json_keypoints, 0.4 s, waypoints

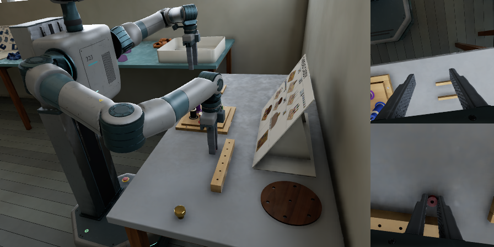R 601 -85 15, 0 -1 -100, 0 100 -1, 19. L 375 426 163, 0 0 -100, 0 100 0, 70. Base. Camera 810 -837 583, -33 80 -50, 94 33 -10
{"right": {"points": [601.1, -84.5, 135.1, 601.4, -105.0, 15.2, 601.4, -65.6, 14.9]}, "left": {"points": [374.4, 426.5, 282.9, 374.6, 471.4, 162.8, 374.7, 381.2, 163.0]}, "base": [0.0, 0.0, 0.000]}

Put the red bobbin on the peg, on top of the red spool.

{"right": {"points": [594.2, -70.7, 180.5, 594.5, -88.8, 60.6, 594.5, -54.3, 60.4]}, "base": [0.1, 0.1, 0.000]}
